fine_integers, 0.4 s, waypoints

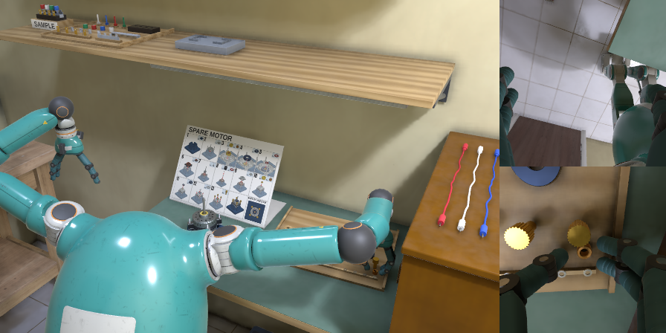R 341 -625 883, -1 -5 -100, -15 -99 5, 28, tips 0 -23 146, 12 22 147, -12 21 147. L 320 341 1095, 0 0 -100, 0 -100 0, 126, tips 0 75 145, 12 -74 147, -12 -74 147. Camera -834 -500 1815, 86 20 -46, 22 -98 0
34099,-62452,88320,30782,-2366,-118,2752,0,-2306,14575,1151,2175,14695,-1152,2137,14670,31966,34136,109470,31415,2,-1,12610,0,7514,14545,1152,-7404,14655,-1152,-7405,14655

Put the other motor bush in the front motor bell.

34090,-62451,87562,30782,-2369,-120,2749,0,-2314,14572,1151,2162,14701,-1151,2170,14671,31976,34154,109468,31416,-5,-1,12610,0,7514,14544,1151,-7404,14655,-1151,-7405,14655
